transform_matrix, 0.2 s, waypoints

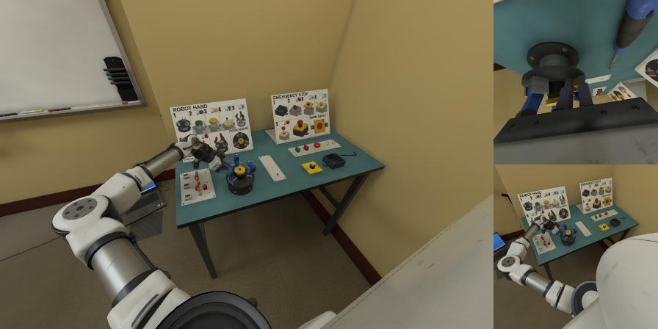R 796 -218 932, -8 -66 -75, 99 -12 0, 11. Base. Head -26 41. Camera 246 -36 1452, 68 -33 -65, -44 -90 0
matrix: 0.092 0.992 -0.082 0.796 0.742 -0.123 -0.658 -0.218 -0.664 0.000 -0.748 0.932; gripper: 0.011
base: 0.000 0.000 0.000
head: -0.451 0.711

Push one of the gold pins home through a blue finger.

matrix: 0.093 0.992 -0.080 0.796 0.741 -0.123 -0.660 -0.220 -0.665 0.002 -0.747 0.932; gripper: 0.026
head: -0.448 0.712
